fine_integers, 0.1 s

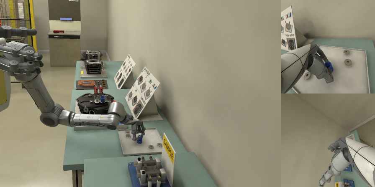R 529 -142 673, 67 74 -5, 66 -63 -40, 104, tips 9 -10 133, 25 112 135, 7 113 135, -11 113 131. L 492 626 31, 33 -4 -94, -21 -98 -3, 12, tips 17 -31 122, 18 -71 123, 7 -47 72, -11 -44 64. Base. Camera 989 -608 790, -36 87 -35, 92 40 5
52861,-14155,67285,-17885,-3784,-14176,10370,876,-996,13308,2490,11225,13492,653,11269,13534,-1138,11308,13134,49223,62617,3113,30755,-3377,5224,1168,1651,-3118,12192,1794,-7064,12331,709,-4747,7173,-1084,-4435,6393,0,0,0

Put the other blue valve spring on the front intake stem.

52841,-14160,67291,-17875,-3786,-14185,10370,877,-993,13308,2491,11221,13493,655,11266,13535,-1140,11305,13136,49102,62600,4701,30758,-3378,5224,0,1646,-3692,12107,1878,-6526,12160,709,-4847,6873,-1084,-4536,6193,-3,-1,0
